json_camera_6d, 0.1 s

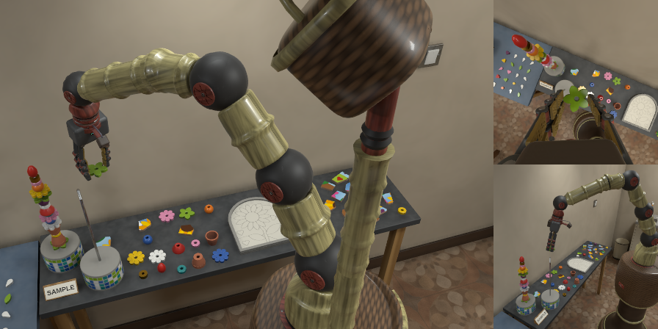R -421 3 1378, -11 66 75, 74 -45 50, 52. Base. Camera 2047, -1 -77 -64
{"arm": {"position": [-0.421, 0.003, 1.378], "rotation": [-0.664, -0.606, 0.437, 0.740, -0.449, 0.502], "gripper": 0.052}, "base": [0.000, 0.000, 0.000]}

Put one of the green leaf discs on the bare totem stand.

{"arm": {"position": [-0.434, 0.005, 1.368], "rotation": [-0.669, -0.604, 0.433, 0.735, -0.449, 0.509], "gripper": 0.043}, "base": [0.000, 0.000, 0.000]}
